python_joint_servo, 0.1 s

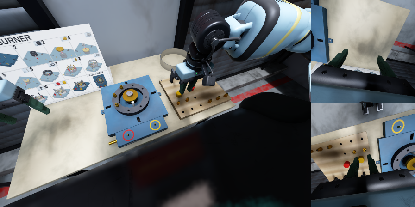R joints 130 59 -95 130 -83 89 -109, 393 -240 117, 0 1 -100, 1 100 1, 26. L joints 126 59 -89 110 96 -96 51, 479 303 137, 0 0 -100, 1 100 0, 87. Torso joints 381. Base. Head -22 58. Camera 188 -26 443, 49 -20 -85, -37 -93 0
right.servo_j([2.269, 1.031, -1.656, 2.267, -1.442, 1.560, -1.905])
right.gripper.move(0.026)
left.servo_j([2.202, 1.032, -1.549, 1.916, 1.680, -1.669, 0.883])
left.gripper.move(0.087)
torso.move(0.381)
base.move(0.000, 0.000, 0.000)
head.move(-0.383, 1.011)

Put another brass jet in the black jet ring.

right.servo_j([2.252, 1.210, -1.664, 2.312, -1.465, 1.583, -2.035])
left.servo_j([2.185, 1.031, -1.559, 1.915, 1.670, -1.656, 0.881])
torso.move(0.386)
head.move(-0.382, 1.011)
